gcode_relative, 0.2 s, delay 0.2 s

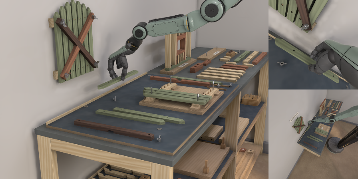R 828 70 102, 0 0 -100, 99 -10 0, 24, tips 19 34 149, 31 77 150, 8 77 150, -13 52 68. Base. Camera -33 1626 580, 43 -86 -29, -90 -44 -2

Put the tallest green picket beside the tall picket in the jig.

G91 G1 X-27.1 Y-4.1 Z8.1 A0.3 B0.8 C-6.9 S9.1
